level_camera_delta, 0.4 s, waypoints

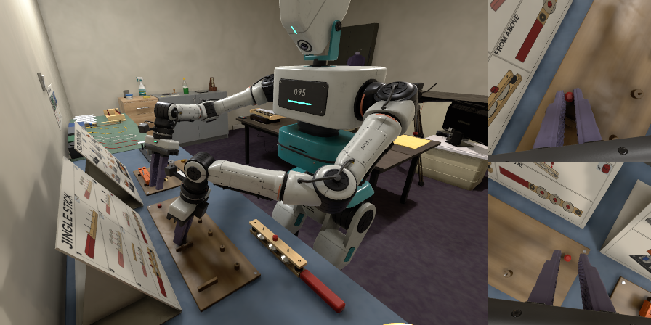R -315 402 729, -19 94 -27, -81 0 58, 27. L -194 477 545, -33 93 13, 36 0 93, 14. Base. Camera 1283, -1 40 92, 100 1 0

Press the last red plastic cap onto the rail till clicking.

R500535500 L507462498500500500486 B500500500
